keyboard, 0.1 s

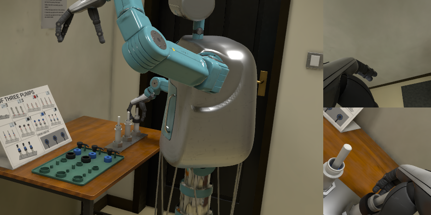R -84 657 2209, 0 100 1, -92 0 40, 48, tips 15 15 125, 22 78 126, 4 78 125. L -221 156 1294, 0 100 0, 99 0 11, 96, tips 15 12 123, 21 -106 124, 4 -106 125. Base. Camera 761, 2 26 97, 100 -7 0

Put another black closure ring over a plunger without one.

R> a1 r15 s1
